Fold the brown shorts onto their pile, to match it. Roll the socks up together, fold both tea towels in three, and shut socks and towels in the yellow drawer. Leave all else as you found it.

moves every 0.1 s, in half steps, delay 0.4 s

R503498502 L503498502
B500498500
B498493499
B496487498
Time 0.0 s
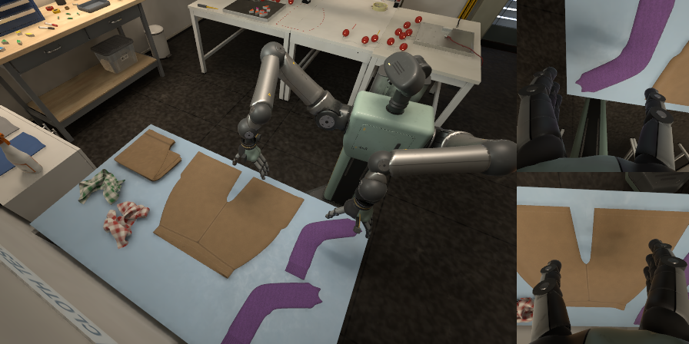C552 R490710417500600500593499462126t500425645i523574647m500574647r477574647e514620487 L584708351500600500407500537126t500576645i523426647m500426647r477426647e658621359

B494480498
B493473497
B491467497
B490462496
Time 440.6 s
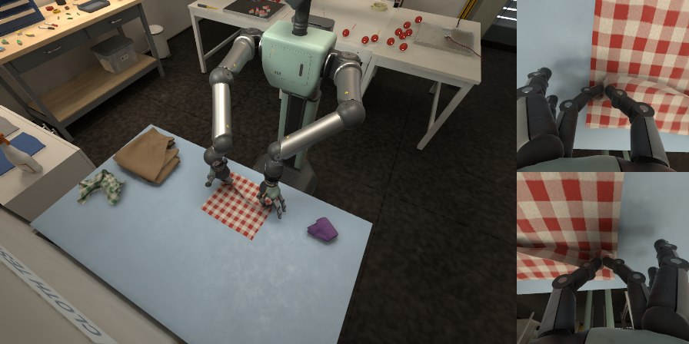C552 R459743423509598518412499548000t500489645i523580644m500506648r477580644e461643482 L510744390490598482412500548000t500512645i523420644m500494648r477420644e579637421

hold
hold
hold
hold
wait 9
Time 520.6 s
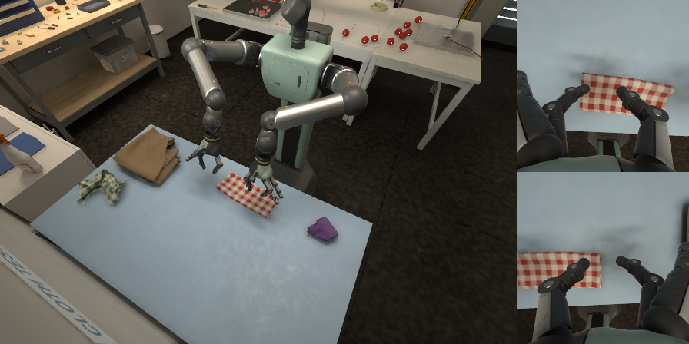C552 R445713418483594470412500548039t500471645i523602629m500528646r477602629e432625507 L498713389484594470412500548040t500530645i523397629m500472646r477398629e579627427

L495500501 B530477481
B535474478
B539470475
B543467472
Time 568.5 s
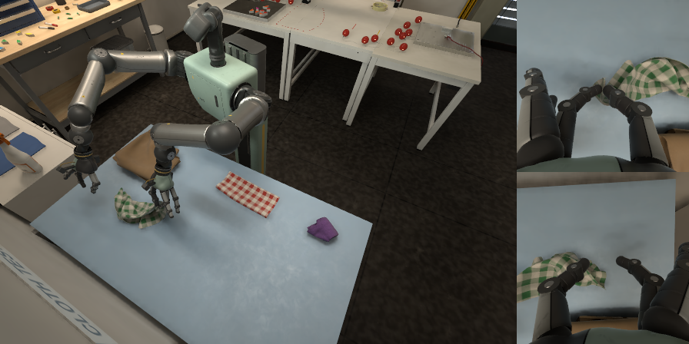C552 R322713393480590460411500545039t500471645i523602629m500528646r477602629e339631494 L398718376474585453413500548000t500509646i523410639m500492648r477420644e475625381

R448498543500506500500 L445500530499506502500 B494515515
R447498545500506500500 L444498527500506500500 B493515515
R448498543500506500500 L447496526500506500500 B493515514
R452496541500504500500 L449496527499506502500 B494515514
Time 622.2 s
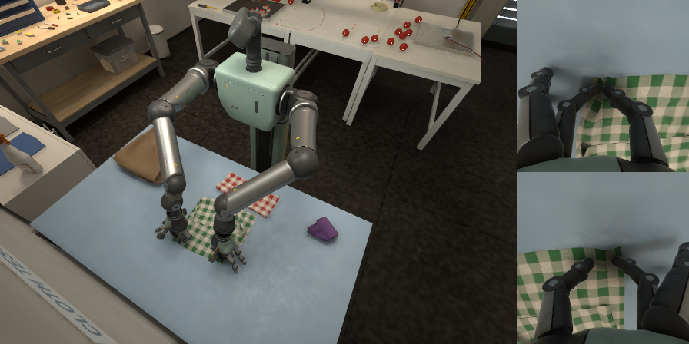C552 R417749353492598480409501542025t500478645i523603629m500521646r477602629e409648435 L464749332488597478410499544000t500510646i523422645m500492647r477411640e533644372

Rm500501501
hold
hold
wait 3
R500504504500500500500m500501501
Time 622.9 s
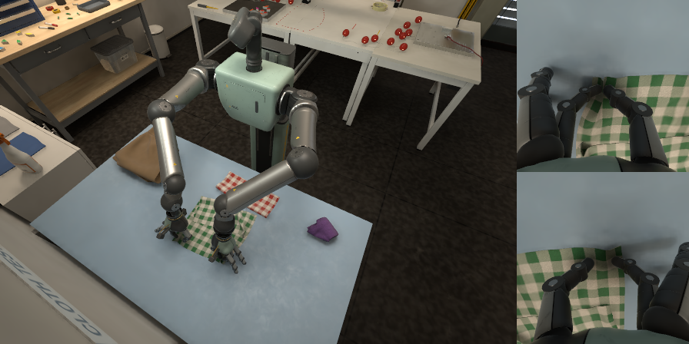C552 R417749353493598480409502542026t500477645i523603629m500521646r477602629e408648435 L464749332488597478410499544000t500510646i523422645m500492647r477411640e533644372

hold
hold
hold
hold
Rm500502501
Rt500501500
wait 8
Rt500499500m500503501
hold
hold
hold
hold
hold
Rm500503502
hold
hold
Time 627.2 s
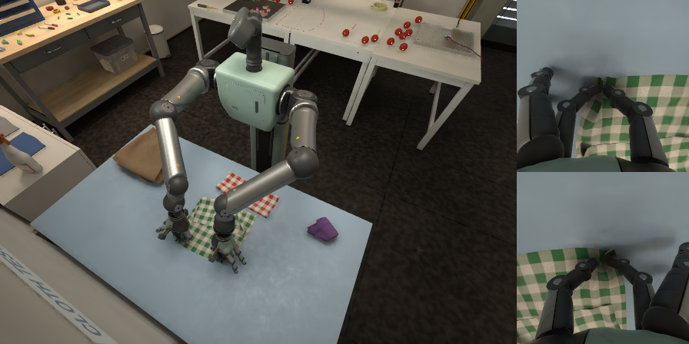C552 R418749352491598481409500542009t500485645i523603629m500511647r477602629e411649434 L464749332488597478410499544000t500509645i523422645m500491647r477411640e533644372

Rt500504500m500495500
R498504503t500505500m500494500
Rm500499500
Rt500502499m500496498
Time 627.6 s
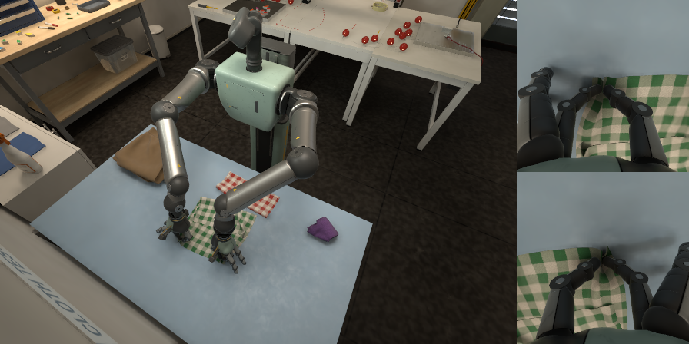C552 R419749352491598481409500542001t500488645i523603629m500506647r477602629e411649434 L464749332488597478410499544000t500509645i523422645m500491647r477411640e533644372

Rt500508497i500498502m500488495r500498502
R498504503t500512495i500494505m500481491r500496504
Rt500515493m500477488r500494505
Ri500494505r500494505
Ri500494505r500494505
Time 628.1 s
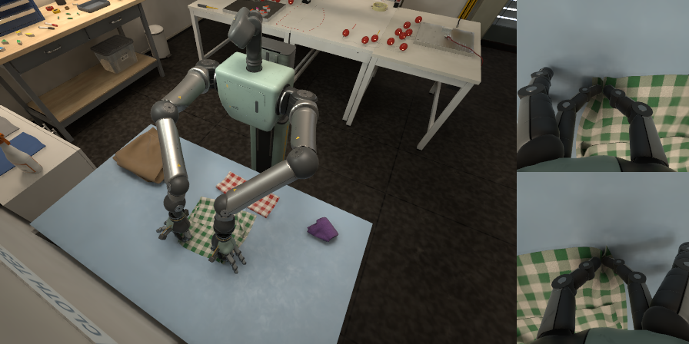C552 R419749352491598481409500542000t500488646i523603629m500506648r477602629e411649434 L464749332488597478410499544000t500509645i523422645m500491647r477411640e533644372

Ri500494505r500493505
Ri500493505
Rr500494504
Rr500493504
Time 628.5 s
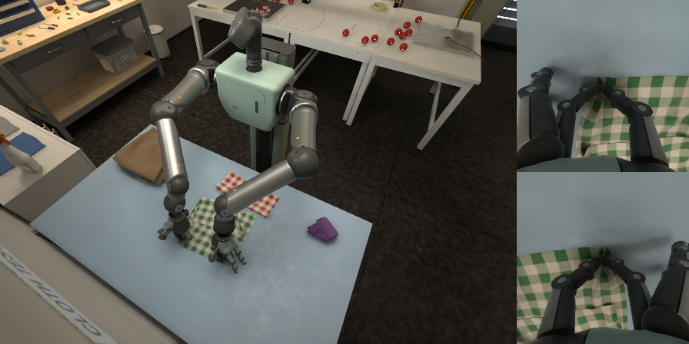C552 R419749352491598481409500542000t500488645i523596635m500505647r477596635e411649434 L464749332488597478410499544000t500509645i523422645m500491647r477411640e533644372

Ri500497502r500493504
Ri500497502
Rr500495502
Ri500499500r500496502
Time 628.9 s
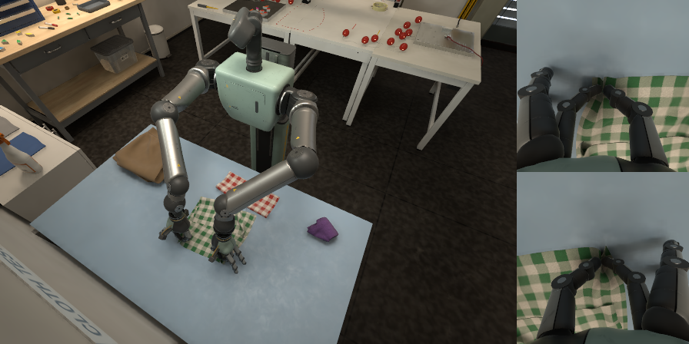C552 R419749352491598481409500542000t500488645i523589640m500505647r477588640e411649434 L464749332488597478410499544000t500509645i523422645m500491647r477411640e533644372

Rr500496502
Ri500499500r500496502
Ri500496502r500497501
Ri500495502
Ri500495502
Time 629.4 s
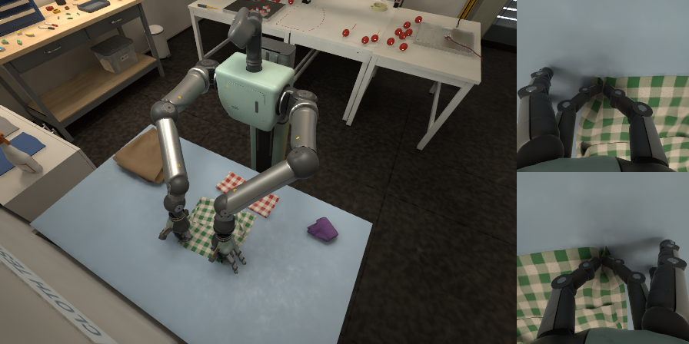C552 R419749352491598481409500542000t500488645i523586642m500505647r477581644e411649434 L464749332488597478410499544000t500509645i523422645m500491647r477411640e533644372

Ri500496502
Ri500497502
hold
hold
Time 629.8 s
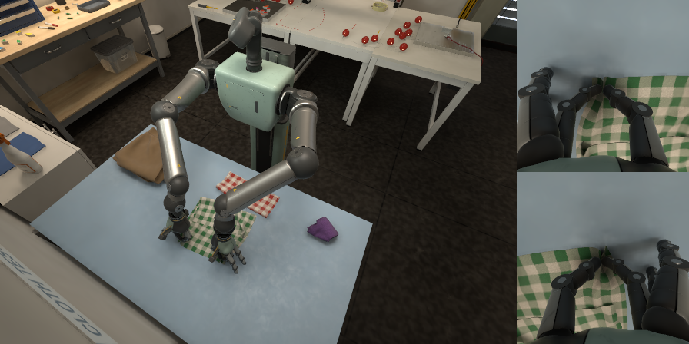C552 R419749352491598481409500542000t500488645i523580644m500505647r477577645e411649434 L464749332488597478410499544000t500509645i523422645m500491647r477411640e533644372

Ri500499500
Ri500500499
hold
hold
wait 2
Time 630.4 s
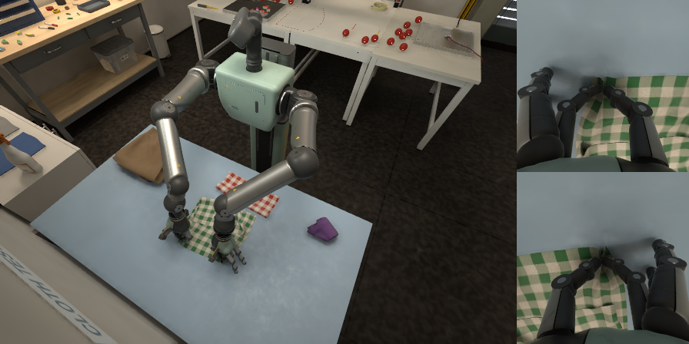C552 R419749352491598481409500542000t500488645i523577645m500505647r477577645e411649434 L464749332488597478410499544000t500509645i523422645m500491647r477411640e533644372

Ri500499501
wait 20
R500494504499498502500 L502494504499498497500
R500482507496496502500 L506480506499496497500
R504466512492494502500t500513494m500481490 L505464510498496499500t500487494i500501500m500520491
R506456518492494502500t500509497m500486494 L506452518496494500500t500491496m500514494r500501500
R507454523493496503500t500508497i500501499m500488495r500501500 L507450523496496500500t500492497i500500499m500512495r500500499
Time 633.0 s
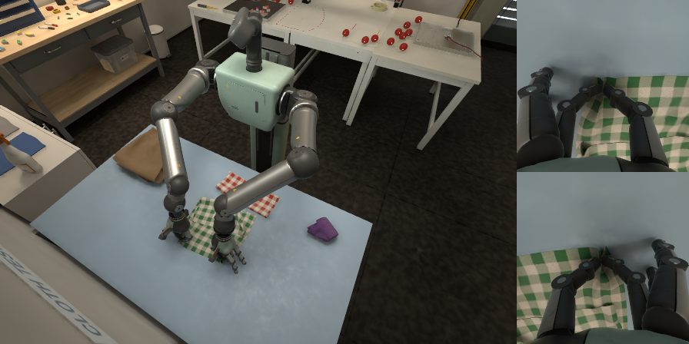C552 R419749352491598481409500542000t500488645i523577645m500505647r477577645e411648434 L464749332489597478410499543000t500509645i523422645m500492647r477411640e533644372

R509458524i500502499r500502499 L510454527496500500500i500498499r500501500
R511464528497500501500 L513460529495500501500r500504502
R514468532495500501500i500502499 L514464532i500498499r500506503
R513470536495500501500r500501499 L518468536496500502500
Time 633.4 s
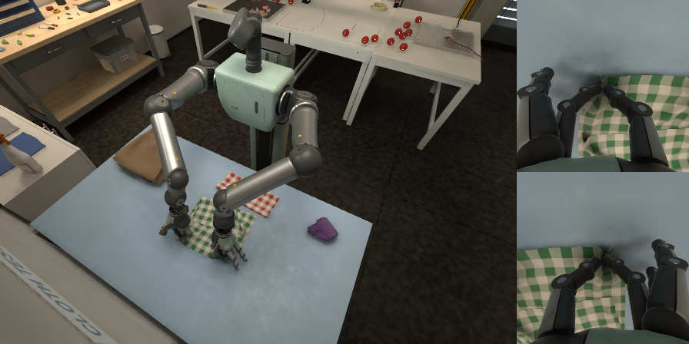C552 R420742354490597476408500539000t500488646i523577645m500505648r477577645e405640438 L465742335490596476409500540000t500510645i523423645m500491647r477412641e536638373

R515472537495500501500 L517470541495500501500i500499500r500504502
R517478541496500502500r500501500 L520476545495500501500r500503501
R518484544496500502500 L519482546496500502500
R518492544495500501500 L520490545496500502500
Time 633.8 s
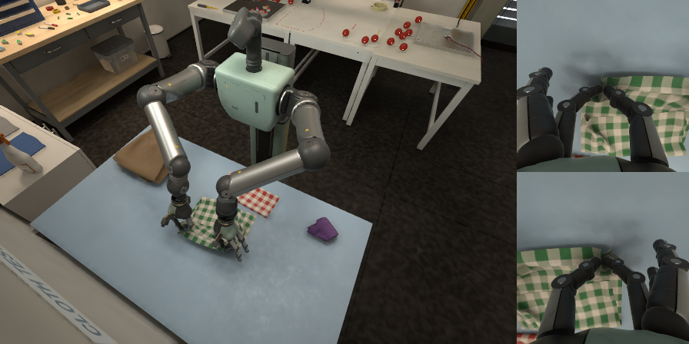C552 R422735360489595472408500538000t500488646i523579644m500505648r477579644e400634442 L468733341489596473408501540001t500510646i523421644m500491647r477416642e543633374

R518496544495500501500 L521496547495500501500
R518500544493500503500 L521502547493500503500e512494503
R518504544493500503500 L521504547493500503500
R520508545493500503500 L521506547492500502500
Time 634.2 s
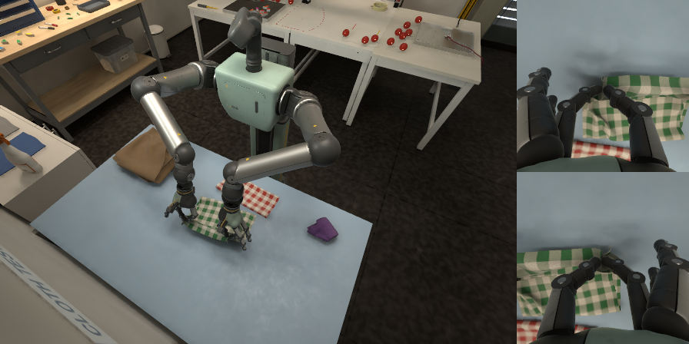C552 R426730369487594469408500538000t500488646i523580644m500505648r477580644e396629446 L472729350487594469409500540001t500510646i523420644m500491647r477420644e549631375

R519512542492500502500 L520512545492500502500
R515518537491500504500 L517520541493500503500
R513524536491500504500 L517528538492500505500
R511524528493500503500 L513526529493500503500
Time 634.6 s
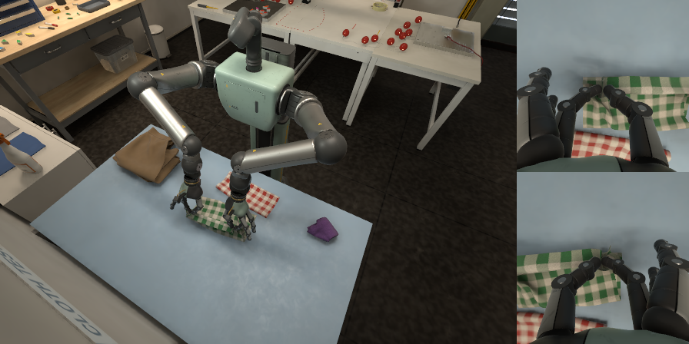C552 R430731378485592464408500538000t500488646i523580644m500505648r477580644e394628448 L477729360485592464409500540001t500510646i523420644m500491647r477420644e552630376

R508518519496500502500 L508520521495500501500
R503508511 L503508511
R501502505
hold
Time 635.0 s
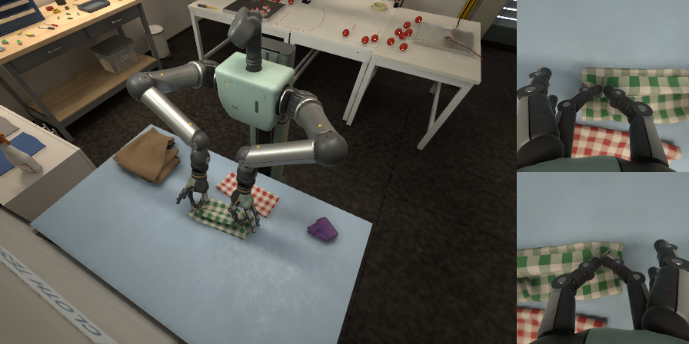C552 R433735385483589458408500538000t500488646i523580644m500505648r477580644e394630448 L480734368482589459409500540001t500510646i523420644m500491647r477420644e551633375

hold
hold
hold
L499500502
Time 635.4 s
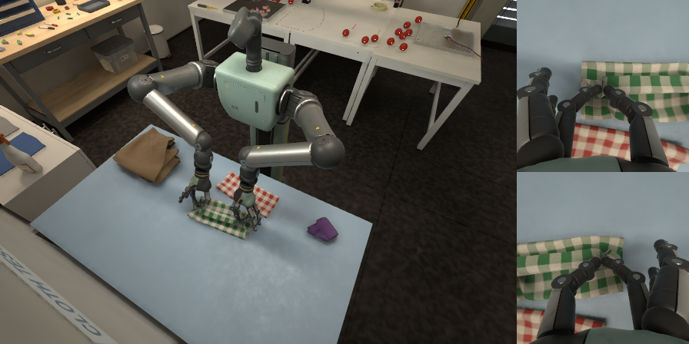C552 R434737387482589457408500538000t500488646i523580644m500505648r477580644e394631447 L481736369482589457409501540001t500510646i523420644m500491647r477420644e550633374

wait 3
R502504508497500501500 L502504508497498501500
R504510512495502504500 L503512514496498500500
R507518516494504506500 L505520519491496499500
R509522517494504506500 L506526520488496500500
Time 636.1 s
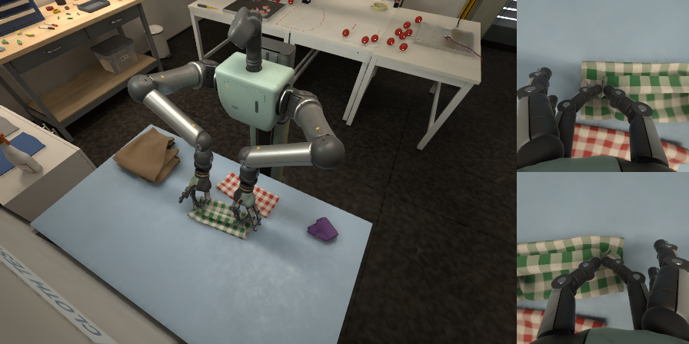C552 R434737387482589457408500538000t500488646i523580644m500505648r477580644e394631447 L481736369482589457408500540001t500510646i523420644m500491647r477420644e550634374

R507526516495502509500 L506530520489496498500
R506526513495502509500 L504528516492496498500e444514499
R505522510496504507500 L503522511494496499500
R502514508 L502514508494498499500
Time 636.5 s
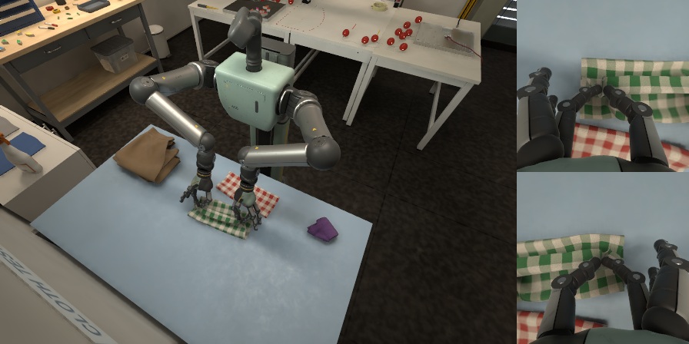C552 R435740389479587455408498540000t500488646i523580644m500505648r477580644e397633444 L482740372483586453408502538001t500510646i523420644m500491647r477420644e543636373

R500506504 L503508507
R501502503499500502500
hold
R501498503
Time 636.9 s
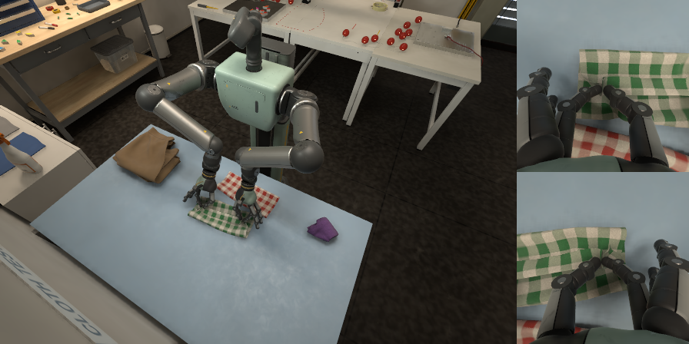C552 R436745391473584453409495542000t500488646i523580644m500505648r477580644e402637440 L483745374485584448407505535001t500510646i523420644m500491647r477420644e534639373

hold
hold
hold
R500500504t500506497i500503499m500491495r500502499 L501498503t500494497i500498499m500510496r500497499
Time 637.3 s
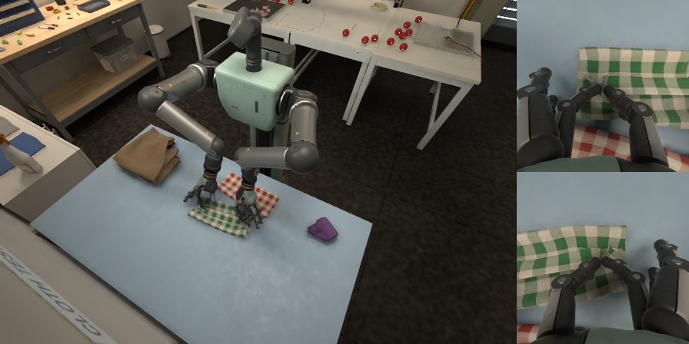C552 R436746391472583452410494542000t500488646i523580644m500505648r477580644e403637440 L483746375485583447407506536001t500510646i523420644m500491647r477420644e533639373

R499500506t500499499i500511494m500501498r500511494 L503500502t500502499i500489494m500501498r500491495
R497500505t500491499i500516490m500513499r500517489 L505500503t500511499i500483489m500490499r500482489
R497500505t500488500i500516489m500516500r500517488 L505500503500498500500t500514499i500483488m500487499r500485491
R497500505t500489500i500512491m500515500r500513490 L505500503i500487490m500487500r500489492
R497500505i500508494r500508494 L505500503500500500500i500492494r500492494
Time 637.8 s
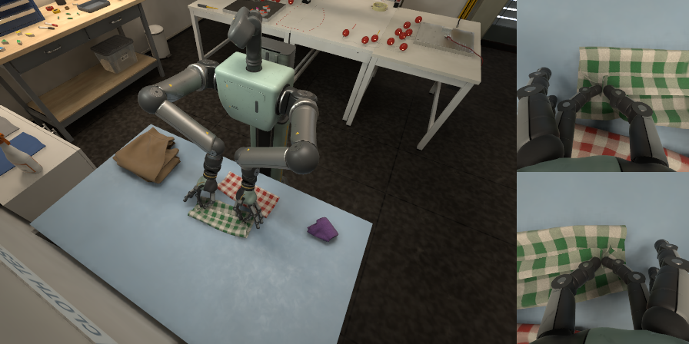C552 R436746392473584452410494542001t500488645i523586641m500506647r477586641e403637440 L483746375485583447407506536002t500511645i523414641m500491647r477415641e533639373

R497496505502500497500t500497500m500503500 L504496500503500499500t500503500
R495492504505498496500i500503498m500501500 L504494500505500499500
R495492504505498496500 L504492500507502500500
R495492504506498494500e486490512 L504490500507502500500
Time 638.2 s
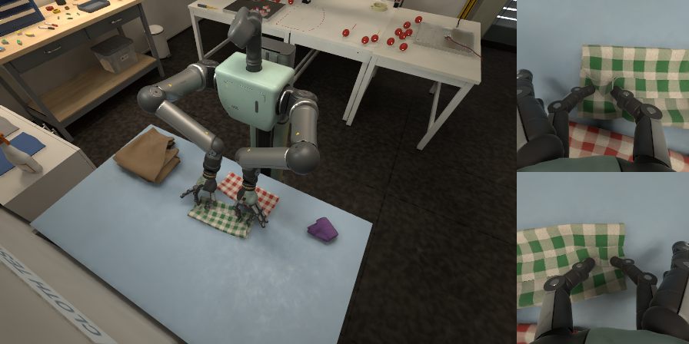C552 R435747392473584452410494542026t500477645i523600631m500521646r477601630e402637440 L484747375486584447406506535026t500522645i523399630m500479646r477401632e534639373

R494488499508500495500 L501486494510500499500
R493482491508500495500 L496482491510500499500
R495480490507498492500 L494480487510502499500
R493482489507498492500 L493480489510502499500
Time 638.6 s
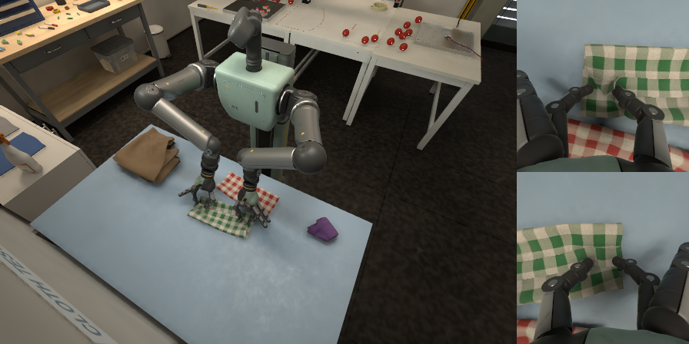C552 R434745393476587456409496541028t500476645i523603629m500522646r477603629e398635443 L486745374486587452407505536028t500523645i523398629m500478646r477397629e540638373

R493480489508498495500 L495480490510502499500
R495480490508500495500 L496482491507502500500
R497488493505500496500 L497488493504500500500
hold
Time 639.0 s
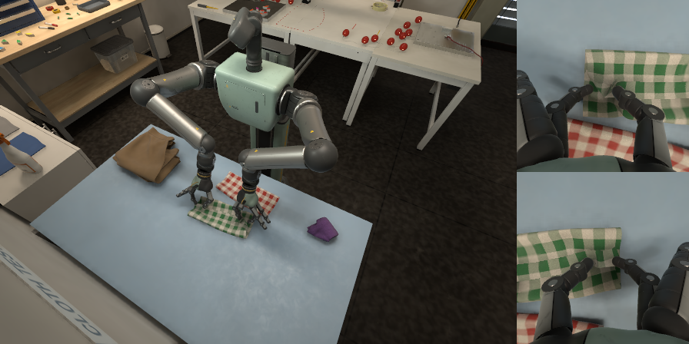C552 R433742390480590460408498540028t500476645i523603629m500522646r477603629e395633446 L484742372486590458407503537028t500523645i523398629m500478646r477397629e548636374

hold
hold
L501498503
hold
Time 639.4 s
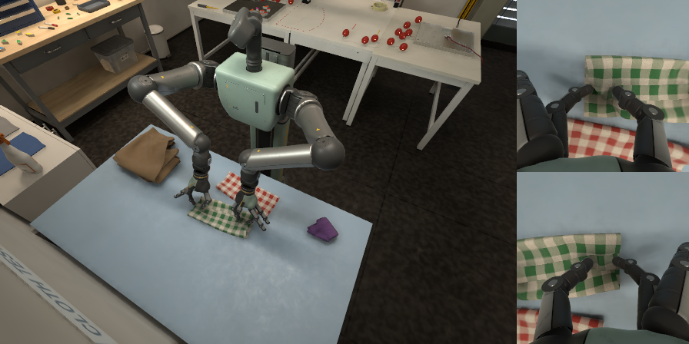C552 R433740388483591463408498539028t500476645i523603629m500522646r477603629e393631447 L484740370486591462407501537028t500523645i523398629m500478646r477397629e551635374

L499498502
R498500496 L490500501497498493500
R495502490499500502500 L479502497495494485500
R492504486501502503500 L470504496492494481500
R493506484501502503500 L470504496491492483500
R495504485 L474502496493492484500
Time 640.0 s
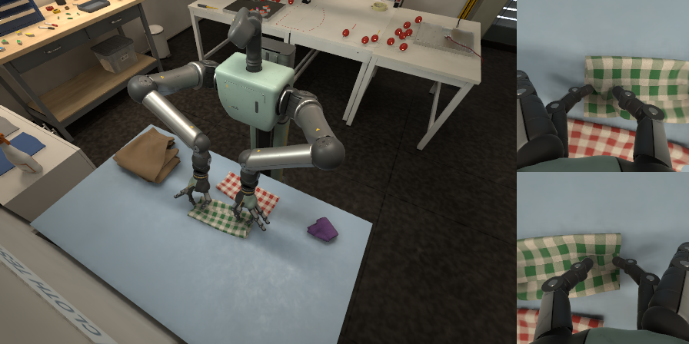C552 R433740388483591463408498539028t500476645i523603629m500522646r477603629e393632447 L483740370488591461407503537028t500523645i523398629m500478646r477397629e548634374

R497504486501500503500 L476504497493494484500e413490520
R497510489 L482510499495496490500e429488520
R497520493499500502500 L491516499e463498511
R499524497 L497522498e486510501
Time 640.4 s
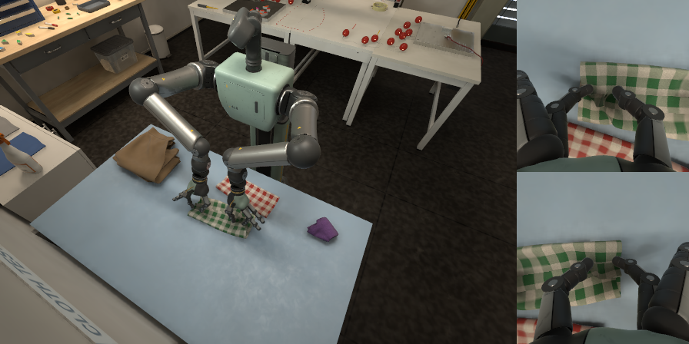C552 R431741384481591464409497540028t500476645i523603629m500522646r477603629e395633445 L477741368504590456407519530028t500523645i523398629m500478646r477397629e529634375

R501522498 L498522499500500500500
R502514508 L510514506
R505506522 L521504515
R508500530 L528500519
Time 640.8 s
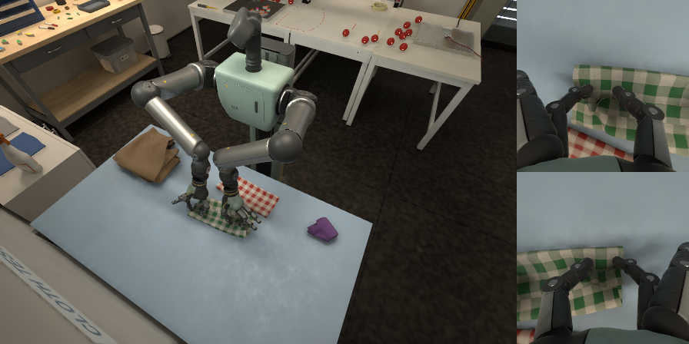C552 R430745382480591464409495540028t500476645i523603629m500522646r477603629e397636444 L475744367507589454407522529028t500523645i523398629m500478646r477397629e519633378

R509500531 L528498519
R507500527 L529498518
R506500525 L528498515
R505498526 L528498515
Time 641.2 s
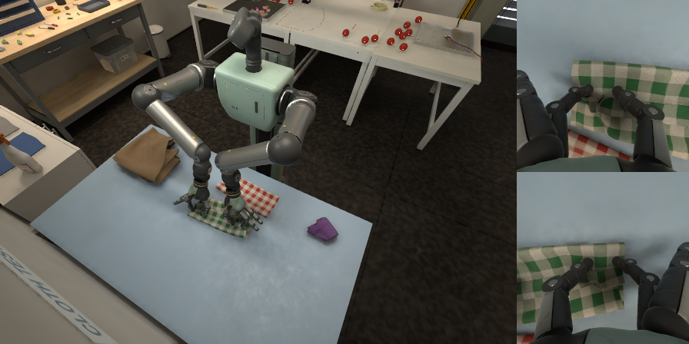C552 R431747386480591464409496540028t500476645i523603629m500522646r477603629e396637444 L479747370507589454407522529028t500523645i523398629m500478646r477397629e520634377

R505498526 L530498516
R508496526 L530498516
R506496525 L528496512
R504496524 L526496511
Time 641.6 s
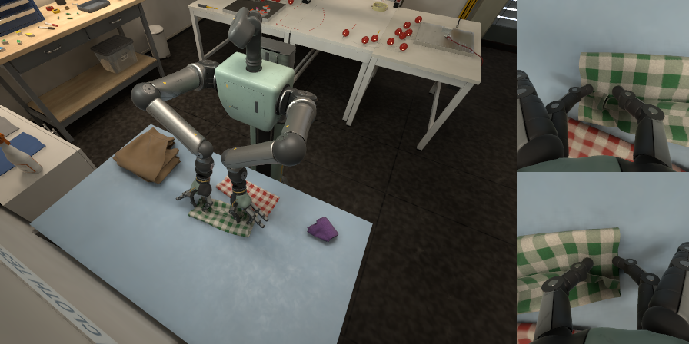C552 R432748391480591464409496540028t500476645i523603629m500522646r477603629e395637444 L485746372507589454407522529028t500523645i523398629m500478646r477397629e524633377

R504496524 L525496513
R504496516 L517496510
hold
hold
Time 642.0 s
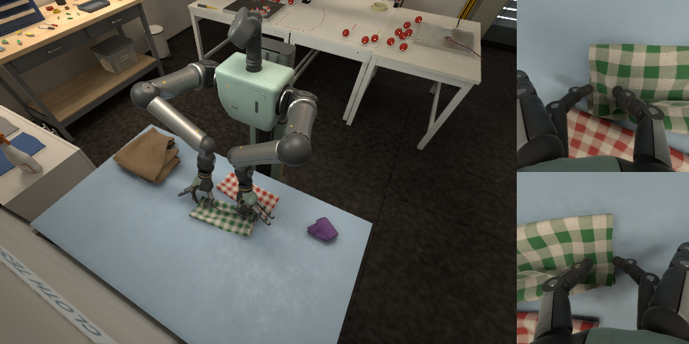C552 R434747396480591464409496540028t500476645i523603629m500522646r477603629e395636445 L491746375507589454407522529028t500523645i523398629m500478646r477397629e527633376

hold
hold
hold
hold
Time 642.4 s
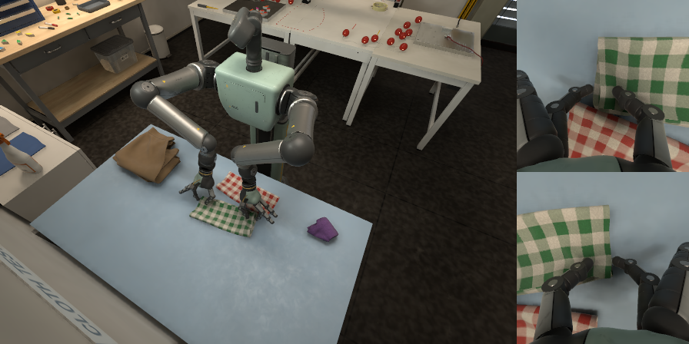C552 R434747398480591464409495540028t500476645i523603629m500522646r477603629e395635445 L493746376507589454407522529028t500523645i523398629m500478646r477397629e528633376

hold
R502478501 L502478501
R501456503500502500500 L502456501
R501446503501508498500 L501446503502496501500e521458512
R500446504502514497500e504464512 L499450502503492502500
R497452505505522496500 L498458496508490502500
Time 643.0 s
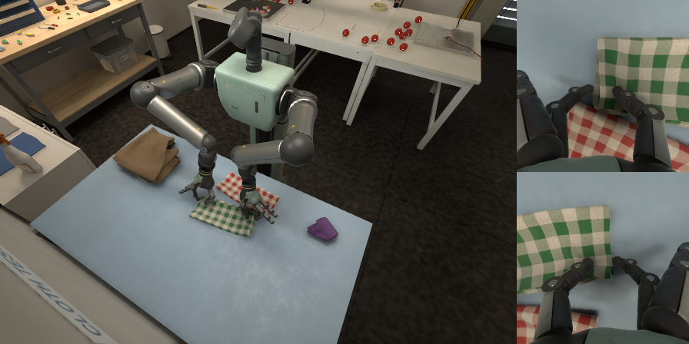C552 R434745398480591464409495540028t500476645i523603629m500522646r477603629e395634445 L493744376507589454407522529028t500523645i523398629m500478646r477397629e529631376

R494458506505530496500 L496464491510486503500
R493466508505532496500 L497470486511484504500
R490470513505532496500 L496474484511484504500
R486470515506532494500e509476508 L495476481511486504500
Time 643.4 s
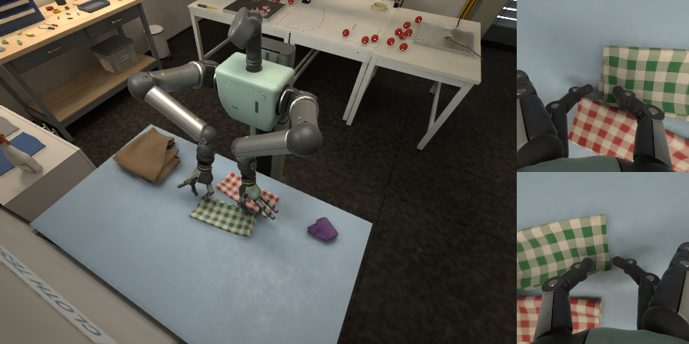C552 R434734399478592468413497549028t500476645i523603629m500522646r477603629e395627448 L493734376508590457405520525028t500523645i523398629m500478646r477397629e535623378

R485472514506532494500e514462511 L495478481509486505500
R486474515506532494500e517462510 L495480481509484505500
R485478517508532495500e514468511 L494482480511484504500
R485480517508532495500e507480509 L493482477511486504500
